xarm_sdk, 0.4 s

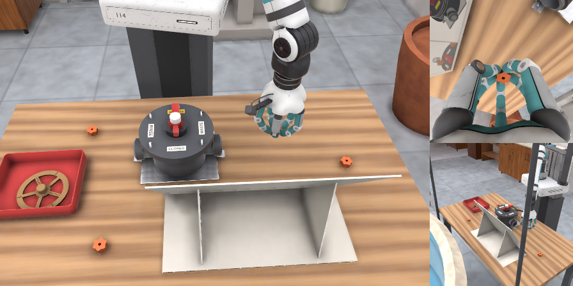R 371 403 100, 0 1 -100, -99 15 0, 22, tips 0 -16 145, 17 -7 144, 13 17 146, -12 14 145, -15 -4 145. Camera 969 345 724, -64 -11 -76, -17 99 1
arm.set_servo_cartesian([371.1, 403.3, 100.4, -179.9, 0.5, -98.6])
arm.set_gripper_position(116)
arm.move_thumb(0.0, -15.5, 145.0)
arm.move_index(17.1, -7.4, 144.4)
arm.move_middle(13.5, 17.3, 146.0)
arm.move_ring(-12.3, 14.4, 144.8)
arm.move_little(-15.3, -4.0, 145.1)

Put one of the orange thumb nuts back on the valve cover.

arm.set_servo_cartesian([367.4, 296.9, 147.8, -180.1, 0.0, -86.1])
arm.set_gripper_position(37)
arm.move_thumb(0.0, 2.1, 134.2)
arm.move_index(-4.9, 3.6, 129.4)
arm.move_middle(-4.9, -7.2, 126.5)
arm.move_ring(4.0, -5.3, 128.2)
arm.move_little(10.7, 0.8, 127.0)
